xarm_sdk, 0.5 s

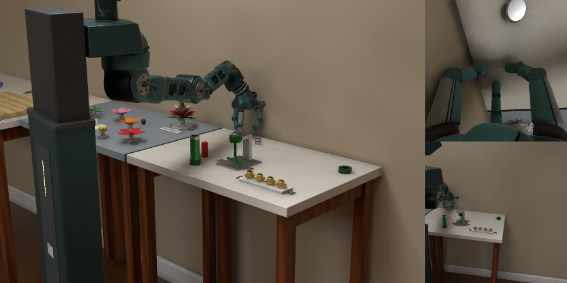R 663 275 20, 2 0 -100, -93 37 -2, 36, tips 0 -26 152, 23 13 152, -23 13 152. Base. Camera -654 -1651 663, 50 82 -28, 85 -52 -1
arm.set_servo_cartesian([663.2, 274.5, 20.0, -179.0, 0.2, -111.8])
arm.set_gripper_position(209)
arm.move_thumb(0.0, -25.8, 151.9)
arm.move_index(23.4, 13.5, 152.3)
arm.move_middle(-23.2, 13.4, 152.3)
base.move(0.0, 0.0, 0.0)

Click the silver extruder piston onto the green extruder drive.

arm.set_servo_cartesian([633.8, 226.5, 56.7, -180.2, 0.1, -126.2])
arm.set_gripper_position(219)
arm.move_thumb(0.0, -27.9, 152.3)
arm.move_index(23.7, 13.6, 152.4)
arm.move_middle(-23.5, 13.5, 152.4)
base.move(0.2, 0.0, 0.0)
